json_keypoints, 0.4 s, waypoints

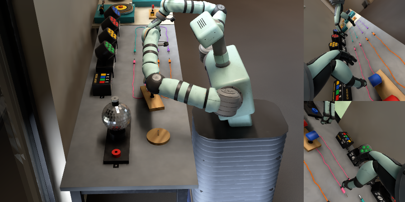R 404 -462 216, 0 1 -100, 96 26 0, 56, tips 13 5 105, 20 74 105, 5 74 105. L 429 -235 202, 0 1 -100, -23 97 1, 56, tips 13 -5 104, 20 -74 106, 6 -74 105. Base. Camera 433 1496 1149, -1 -82 -57, -100 2 -1
{"right": {"points": [404.3, -462.7, 335.9, 367.4, -472.0, 215.9, 441.0, -451.9, 215.9], "thumb": [12.5, 4.8, 104.6], "index": [20.3, 73.8, 105.4], "middle": [5.4, 73.7, 105.2]}, "left": {"points": [429.0, -235.2, 322.0, 419.7, -197.5, 202.3, 437.5, -271.5, 201.8], "thumb": [12.6, -5.2, 104.5], "index": [20.4, -74.0, 105.6], "middle": [5.5, -73.6, 105.3]}, "base": [0.0, 0.0, 0.000]}

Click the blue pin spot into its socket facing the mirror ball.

{"right": {"points": [404.2, -460.9, 336.6, 367.0, -470.5, 216.6, 441.2, -450.2, 216.6], "thumb": [11.7, 4.4, 104.4], "index": [20.5, 73.7, 105.5], "middle": [5.3, 74.3, 105.3]}, "left": {"points": [433.9, -234.4, 204.4, 425.4, -197.8, 84.2, 443.3, -272.0, 84.6], "thumb": [12.7, -5.3, 104.5], "index": [20.4, -74.2, 105.6], "middle": [5.5, -73.3, 105.4]}}
